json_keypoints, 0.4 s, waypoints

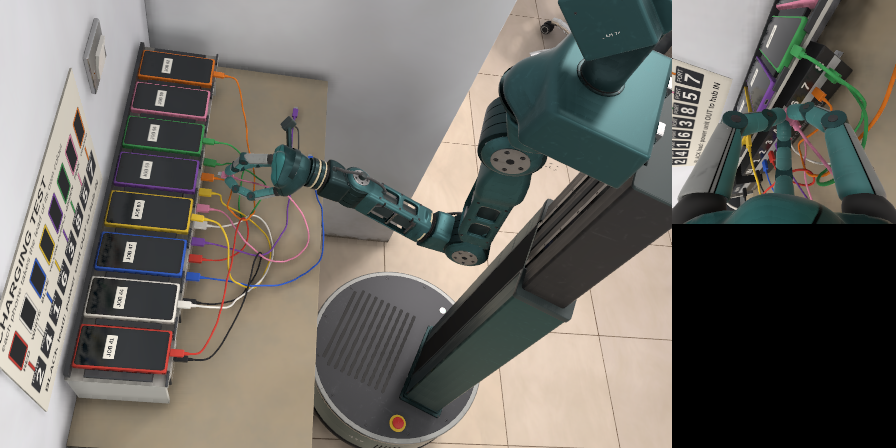R 519 114 133, 88 32 -36, -33 -13 -93, 6, tips 0 -6 149, 11 7 152, -12 7 151. Base. Camera 205 733 1228, 7 -49 -87, -89 -41 17
{"arm": {"points": [414.0, 75.5, 176.3, 523.6, 115.7, 145.5, 514.9, 112.4, 121.2], "thumb": [0.0, -6.5, 148.6], "index": [11.3, 6.5, 151.6], "middle": [-12.4, 7.1, 151.4]}, "base": [0.0, 0.0, 0.000]}

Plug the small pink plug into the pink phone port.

{"arm": {"points": [431.6, 85.0, 136.9, 539.4, 126.7, 102.9, 532.7, 124.0, 84.3], "thumb": [0.0, -6.3, 148.6], "index": [3.1, 2.0, 147.4], "middle": [-4.3, 2.7, 147.4]}, "base": [0.2, 0.0, 0.001]}
